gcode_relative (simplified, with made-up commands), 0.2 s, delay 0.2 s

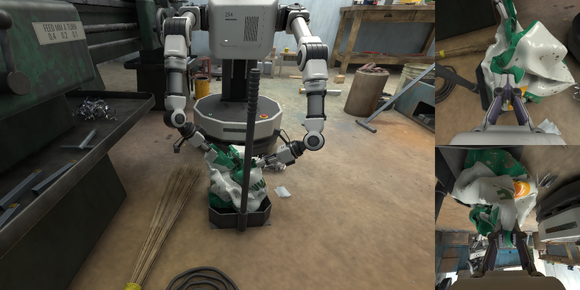R 553 -96 247, -24 60 -77, -93 -37 0, 14. L 596 104 229, -7 -82 -57, -96 21 -18, 0. Camera 1303 -1 733, -85 -8 -52, -10 100 0

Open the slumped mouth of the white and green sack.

T1 G91 G1 X0.3 Y0.2 Z0.0 A0.0 B0.0 C0.0 S0.0
T2 G91 G1 X0.0 Y0.5 Z0.2 A0.0 B0.0 C0.0 S0.2
